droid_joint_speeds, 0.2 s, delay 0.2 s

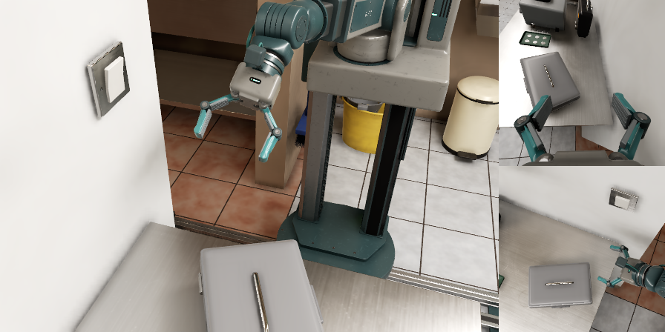R joints 12 104 30 32 3 -49 161, 731 -131 1143, 81 -13 -58, 0 -98 21, 96. Torso joints 662. Camera 1319 93 1599, -75 -24 -62, -31 95 0

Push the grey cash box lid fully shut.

done
